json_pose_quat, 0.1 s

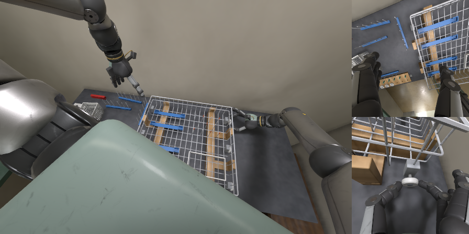R 634 -69 56, -10 76 -64, 87 37 31, 34, tips 0 -27 145, 23 91 137, 0 25 146, -23 91 138. L 343 443 336, 0 0 -100, 0 -100 0, 126, tips 0 76 145, 23 -74 147, 0 -74 147, -23 -74 147. Base. Camera 113 38 734, 45 28 -85, 54 -84 0
{"right": {"position": [0.634, -0.069, 0.056], "rotation": [0.253, -0.444, -0.788, -0.342], "gripper": 0.034, "thumb": [0.000, -0.027, 0.145], "index": [0.023, 0.091, 0.137], "middle": [0.000, 0.025, 0.146], "ring": [-0.023, 0.091, 0.138]}, "left": {"position": [0.343, 0.443, 0.336], "rotation": [0.001, 1.000, 0.000, -0.001], "gripper": 0.126, "thumb": [0.000, 0.076, 0.145], "index": [0.023, -0.074, 0.147], "middle": [0.000, -0.074, 0.147], "ring": [-0.023, -0.074, 0.147]}, "base": [0.000, 0.000, 0.000]}

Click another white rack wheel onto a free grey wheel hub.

{"right": {"position": [0.632, -0.065, 0.057], "gripper": 0.018, "thumb": [0.000, -0.023, 0.144], "middle": [0.000, 0.020, 0.145], "ring": [-0.023, 0.090, 0.139]}}
